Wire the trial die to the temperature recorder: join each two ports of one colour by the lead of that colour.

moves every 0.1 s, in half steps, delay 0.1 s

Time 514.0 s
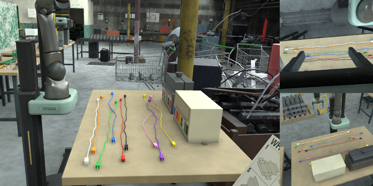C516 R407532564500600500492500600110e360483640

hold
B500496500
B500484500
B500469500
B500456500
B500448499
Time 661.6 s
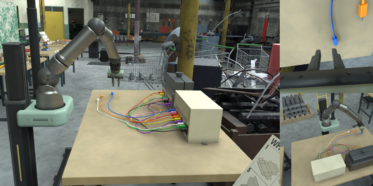C516 R457618709500592539400500499027e439510615

R472518518e503510518
R486508508
R493502504
hold
hold
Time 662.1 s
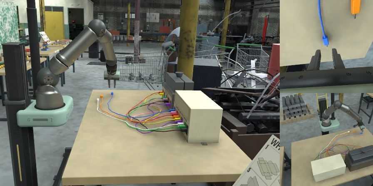C516 R453620711499592539400500498027e439511618

hold
R501508502500496500500
R502518501500494500500
R502530501500492500500
R500540500500490500500
R500540500
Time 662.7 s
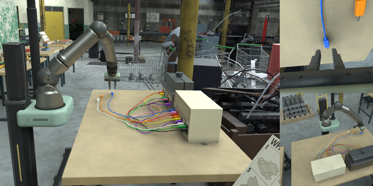C516 R453625712497592539400500493027e443516619

R500534500
R498522501
R500514500
hold
hold
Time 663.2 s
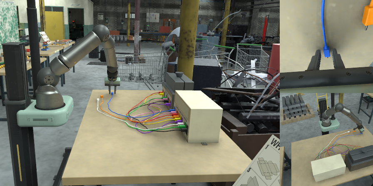C516 R453632712496592539400500491027e445518622

R500500500500500500472
hold
hold
hold
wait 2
R503486497
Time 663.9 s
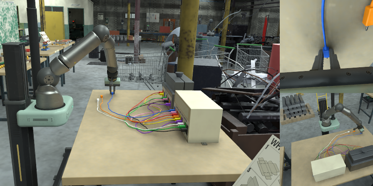C516 R453632712496592539400500491013e445518622

R509468495500502500500
R518442491500510500500
R530426482500522500500
R553436467500536500500
R577458455500548500500
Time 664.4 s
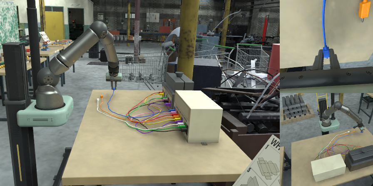C516 R459619708502592539400500503013e439509615

R588474452500552500500
R590480449500552500500
R591486447500552500500
R593490446500554500500
R589494447499554498500
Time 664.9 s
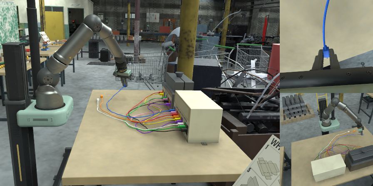C516 R484612694519592534414499551013e434504613

R591496447499552498500
R591496447500552500500
R593500446500552500500
R592502449498552499500
R592502449498552501500
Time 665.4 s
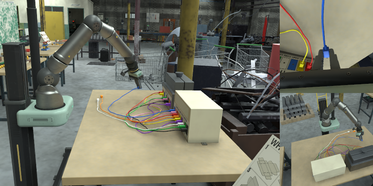C516 R509612679533592520450499587013e435507618

R590504449500552500500e528532519
R588510452499548498500e534538518
R576524465499534498500
R559536480500520500500
R537534490500510500500
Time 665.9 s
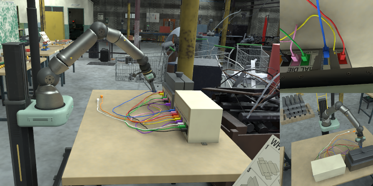C516 R532616667538592504489500599013e444518622

R520524497
R507512502
hold
R500500500
hold
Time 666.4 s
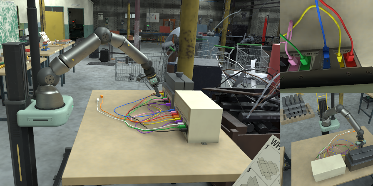C516 R536620666538592503492500600013e446521623

hold
R506500500
R515500500501500502500
R517500502
R517500502
R515500500
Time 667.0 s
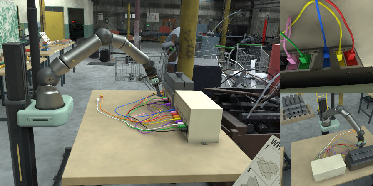C516 R539620667538593503492500600013e449524623

R515500500
R517498502
R521500503
R523500502499500498500
R525500502
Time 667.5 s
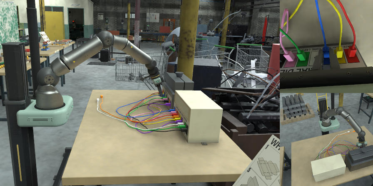C516 R542620667536593503492500600013e451527623

hold
hold
hold
R506500500
R498500499
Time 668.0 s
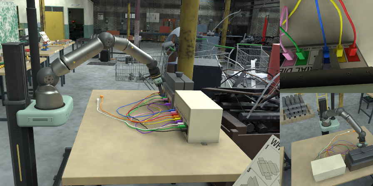C516 R543620667536593502492500600013e451528623

hold
hold
R496500499500500500510
R496500499500500500509
hold
